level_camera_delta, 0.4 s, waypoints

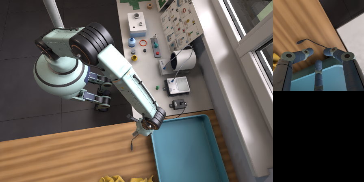R 49 807 51, -17 98 -14, 80 22 56, 28, tips 0 -22 147, 19 11 146, -19 11 146. Base. Camera 913, 3 94 33, 100 -3 0

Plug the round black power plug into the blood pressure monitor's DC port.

R448534442469488542501t500500500i500500500m500500500
